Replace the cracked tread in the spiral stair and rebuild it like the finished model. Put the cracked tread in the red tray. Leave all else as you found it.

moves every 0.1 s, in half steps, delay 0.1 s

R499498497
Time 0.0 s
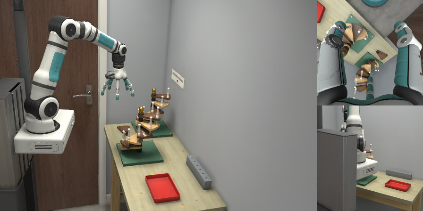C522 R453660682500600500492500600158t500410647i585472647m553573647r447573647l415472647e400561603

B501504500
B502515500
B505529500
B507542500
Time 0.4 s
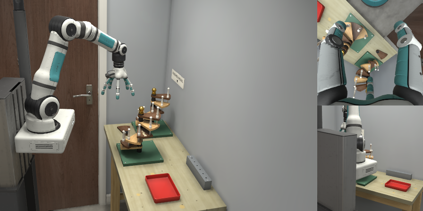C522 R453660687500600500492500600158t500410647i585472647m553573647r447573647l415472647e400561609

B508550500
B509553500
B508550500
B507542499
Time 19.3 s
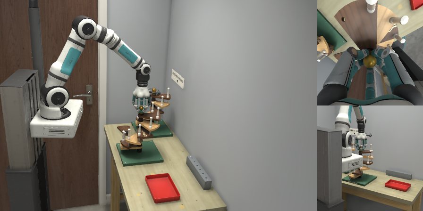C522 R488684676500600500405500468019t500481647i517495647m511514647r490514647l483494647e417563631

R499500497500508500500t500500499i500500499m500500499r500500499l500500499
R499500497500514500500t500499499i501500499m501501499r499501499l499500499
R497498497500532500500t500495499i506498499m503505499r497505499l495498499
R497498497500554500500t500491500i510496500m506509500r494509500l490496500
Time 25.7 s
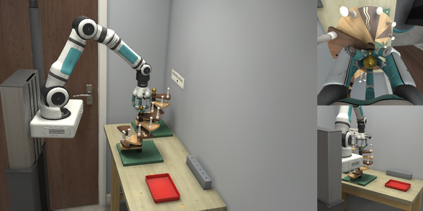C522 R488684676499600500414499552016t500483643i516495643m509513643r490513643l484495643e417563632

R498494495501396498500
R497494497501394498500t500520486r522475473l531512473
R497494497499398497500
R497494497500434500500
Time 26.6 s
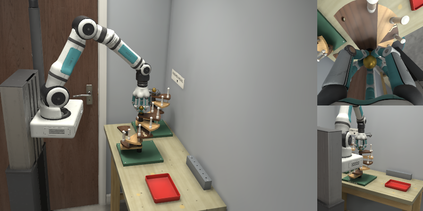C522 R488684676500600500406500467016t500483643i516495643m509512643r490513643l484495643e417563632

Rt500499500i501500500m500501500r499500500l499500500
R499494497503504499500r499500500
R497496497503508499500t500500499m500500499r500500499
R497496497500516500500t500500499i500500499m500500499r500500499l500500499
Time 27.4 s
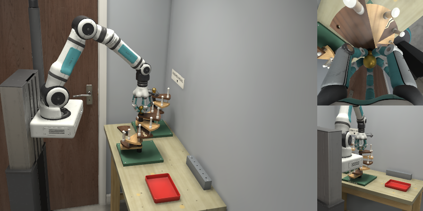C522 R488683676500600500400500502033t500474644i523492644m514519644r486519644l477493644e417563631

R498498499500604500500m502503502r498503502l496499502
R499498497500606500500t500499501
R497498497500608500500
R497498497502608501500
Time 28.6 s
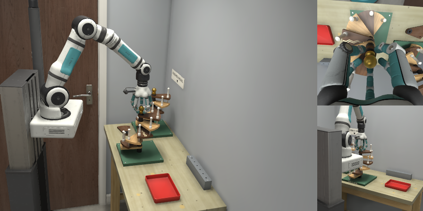C522 R488683676500600500571500570044t500470647i529491646m518524646r482524647l471491647e417563632

R497498497502608501500
R497498497500608500500
R498498499500606500500t500503500i498501500m499498500r501498500l503500500
R498498499500606500500t500506500i496501500m497496500r503496500l505501500
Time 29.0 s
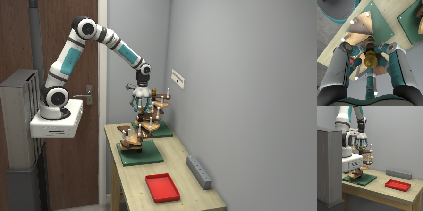C522 R488683676500600500600500498044t500470647i529491646m518524646r482524647l471491647e417563631

R499498497500606500500l505501500
R497498497500606500500t500504500i496501500m497496500r503496500l505502500
R497498497500606500500t500505498i494502498m496495498r504495498l507502498
R497496497501606498500t500501500i499500500m499499500r501499500l501500500
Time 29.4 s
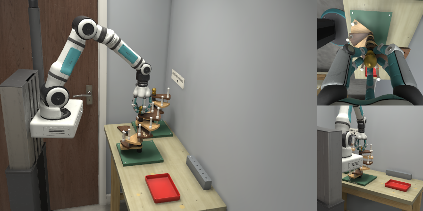C522 R488684676500600500569500428033t500476647i524492646m515520646r485520647l477492647e417563631

R499496497501606498500i499500500l500500501
R498498499500606500500i500500501l499500501
R498498499500608500500
R499498497500608500500
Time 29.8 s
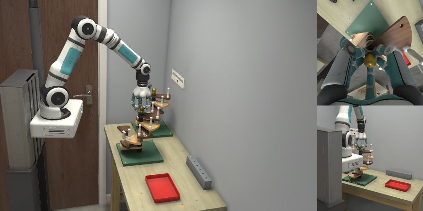C522 R488683676500600500498500400031t500477647i522492646m514519646r486519646l478493647e417563632

R497498497502606501500t500501500l502501500
R497498497500584500500t500505500i497501500m498497500r502497500l505502500
R497498497500554500500t500505500i496502500m497496500r503496500l506502500
R498498499501526498500t500505500i495502500r503496500l506502500
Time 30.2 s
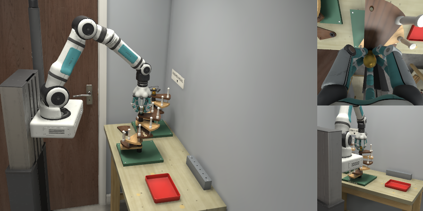C522 R488683676500600500436500423027t500479647i521493647m513518647r487518647l480494647e417563631

Rt500501500i495502500m497496500r503496500l502500499
R497498497500496500500i495502500m497496500r503496500
R497498497500488500500i500500499m500499500r503496500
R499498497500460500500t500504498i496501498m498497498r502498498l505501498
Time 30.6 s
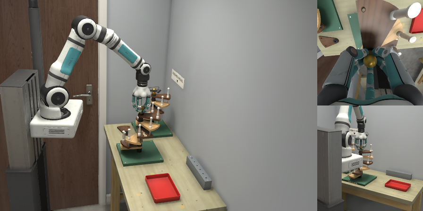C522 R488683676500600500432500427021t500480647i518494648m510514647r489514647l482494647e416563631

R499500497500424500500t500516491i479507487m488484488r512484487l521507488
R499498497500402500500t500524485i468510477m482475478r519476477l531511478
R499498497500396500500t500524484i467509475m481473476r520474475l532511475
R497496497500394500500t500526482i464509471m480470472r523472471l535512471
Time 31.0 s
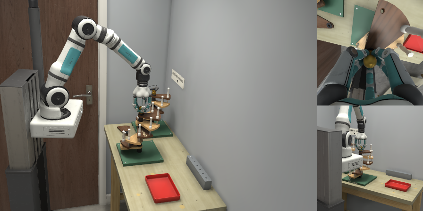C522 R488684676500600500482500402016t500483646i516497646m509513646r490512646l485495646e417563631

R497496497500394500500t500528480i461509467m478468468r525470467l537512467
R497496497500394500500
R496496498500394500500i461509466
R496496498500394500500l537513467
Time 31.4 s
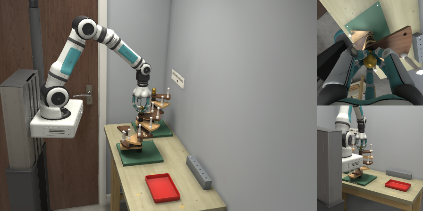C522 R488684676500600500557500418015t500484646i516497646m509513645r490512646l485495646e417563631

R497496497500396500500
R497496497500396500500
R497496497500394500500
R497496497500394500500
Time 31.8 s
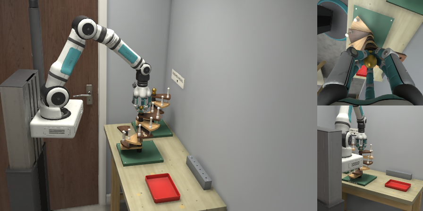C522 R488684676500600500600500491015t500484646i516497646m509513646r490512646l485496646e416563631

R496496498498394499500
R496496498498394499500i460508466r525470466
R495496496500394500500
R495496496500396500500
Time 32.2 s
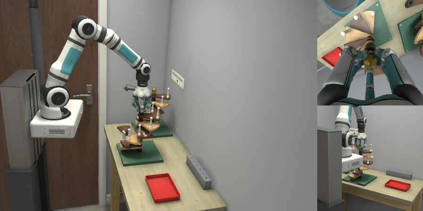C522 R488683676500600500583500556015t500484646i516497646m509513646r490512646l485496646e416563631

R495496496498396499500
R495496496498394499500
R495496496500394500500
R495496496500394500500i460507466m479468467
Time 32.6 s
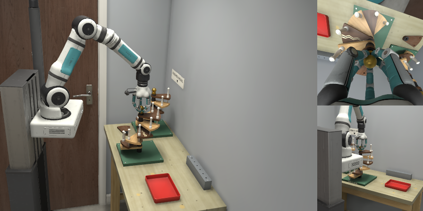C522 R488683676500600500520500598015t500484646i516497646m509513646r490512646l485496646e417563631

R495496496498394499500
R495496496498394499500
R495496496500394500500
R495496496500394500500
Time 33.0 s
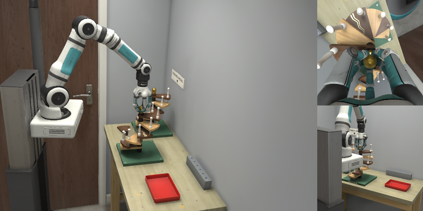C522 R488683676500600500445500584015t500484646i516497646m509513645r490512646l485496646e417563631

R498496495501396498500
R498496495501396498500i460506466r526471465l537513467
R498496495500394500500
R497496497500394500500
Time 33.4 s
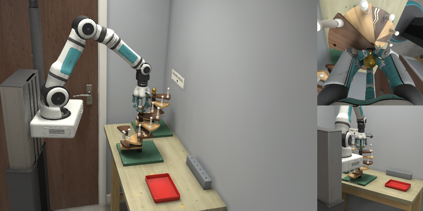C522 R488683676500600500402500521015t500484646i516496646m509513645r491512646l485496646e417563631

R497496497500404500500
R497496497501442498500
hold
hold
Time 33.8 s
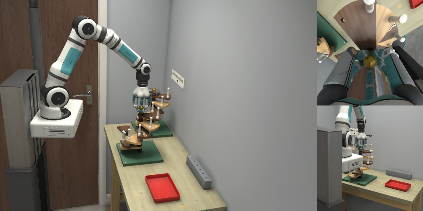C522 R488683676500600500406500467015t500484646i516496646m509512645r491512646l485496646e416563631

Rt500526482i461507467m479470470r524471468l535513470
Rt500513492i479504487m489484488r514485487l519507488
R498496495502502501500t500499500i499500500m500499500r501500500l501500500
R498496495502504501500i501500500m500501500r500501500l499500500
R500498496500506500500
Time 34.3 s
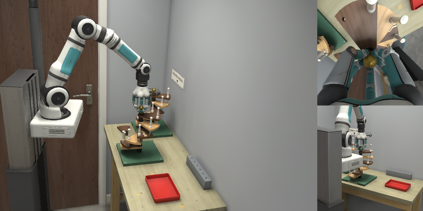C522 R488683676500600500405500468019t500481647i518495647m510514646r490513647l483495647e416563631

R499498497500508500500t500501499i500500499m500500499r500500499l500500499
R497498497500516500500t500500499i501500499m501501499r500500499l500500499
R497498497500536500500t500495499i505498499m503504499r497504499l496498499
R499498497500558500500t500490499i509496500m506509500r494509499l491496499
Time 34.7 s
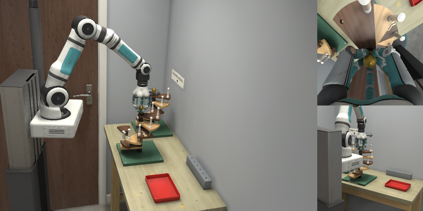C522 R488683676500600500402500482023t500479646i519495646m511515645r489515646l481495646e416563631

R499498497500580500500t500488500i510496501m507509501r493510500l487494500
R498498499500598500500t500493501i507497501m505507501r495507501l492496501
R496498498500606500500t500498501
R496498498500606500500l500500501
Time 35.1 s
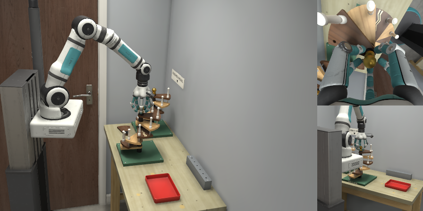C522 R488683676500600500412500548045t500469646i528491646m518524646r482524646l470490646e417563631

R499498497500606500500
R499498497500606500500
R499498497500606500500
R497498497500606500500
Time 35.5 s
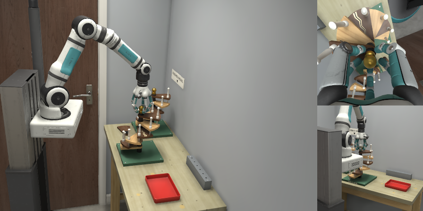C522 R488683676500600500471500596045t500469646i529491647m518525646r482524646l471491647e417563631

R497498497500606500500
R497498497501606498500
R498498499501608498500
R498496499502608501500
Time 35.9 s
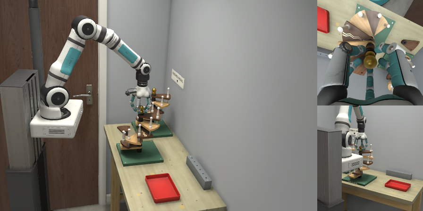C522 R488683676501600500548500588045t500469646i529491647m518525646r482524646l471491647e416563631

R499498497502606501500
R499498497500606500500
R497498497500606500500
R497498497500606500500
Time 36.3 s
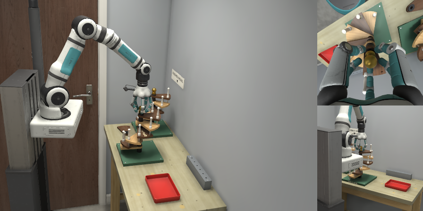C522 R488683676500600500598500518045t500469646i529491647m518525646r482524646l471491647e416563631

R497498497500606500500t500502500i498500500m499499500r501499500l503501500
R499498497502606501500t500505500i495501500m497497500r503497500l505502500
R498498499503606499500l505502500
R499498497500608500500t500505500i495502500m498497500r503497500l505501500
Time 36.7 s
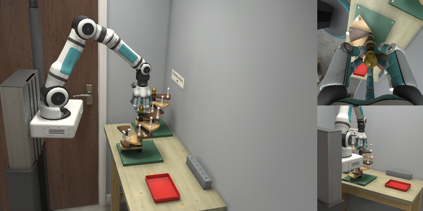C522 R488683676500600500587500451038t500473646i525492647m516523646r484522646l475492647e417563631

R497496497500606500500i497501500m498496500r502497500
R499498497500606500500t500507497i490503495m495492496r505492496l510503495
R496498498500606500500t500501500i499500500m500499500r500499500l501500500
R496498498500606500500t500499501m500500501r500500501
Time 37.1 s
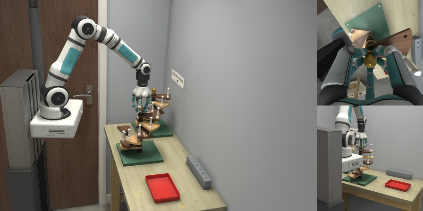C522 R488683676500600500527500404026t500479645i519493645m513517644r488517645l482494645e417563631

R497498497500606500500i504499502m501502502l496499502
R499498497500608500500i502500501
R499498497500606500500t500501500i500501500l500501500
R499498497501584498500t500504500i496502500m498497500r502497500l504502500
